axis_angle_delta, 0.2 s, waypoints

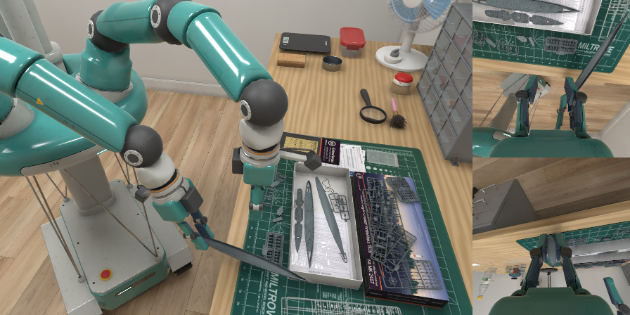R 633 135 824, 38 23 -90, -52 86 0, 14. L 657 248 885, 0 0 -100, 77 -64 0, 50. Camera 978 -24 1402, -60 41 -69, 57 82 0

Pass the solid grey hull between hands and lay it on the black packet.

right position: -2.1 1.3 0.7; rotation: 0.00 0.00 1.00 8.5; gripper: 0.8
left position: 0.0 0.0 0.0
